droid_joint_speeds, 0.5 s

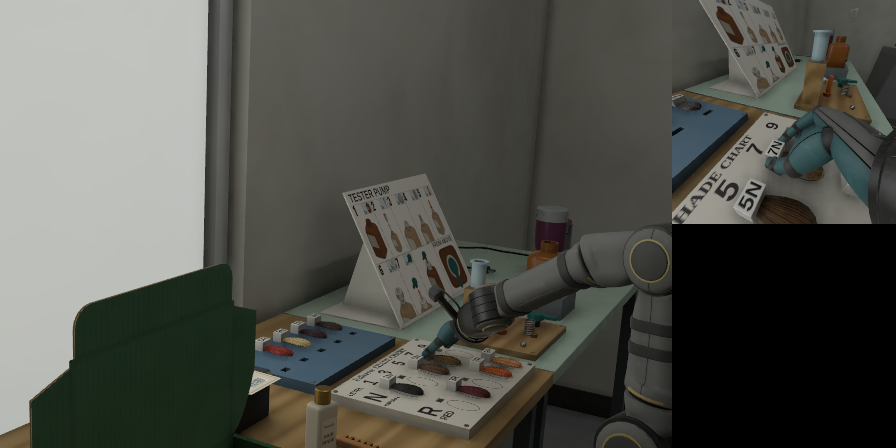R joints 18 -7 -4 130 -76 22 148, 456 -210 16, 68 0 -73, 0 -100 0, 13, tips 13 21 104, 13 54 105, 6 38 53. Torso joints 319. Base. Camera -80 1161 521, 47 -86 -19, -87 -48 5

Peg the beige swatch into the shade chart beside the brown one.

[0.00, -0.01, 0.00, -0.01, 0.03, 0.01, -0.04, 0.82, -0.001, -0.024, 0.005, -0.003, 0.024, 0.006, 0.000, 0.000, 0.000, 0.000, 0.000, 0.000, 0.000]
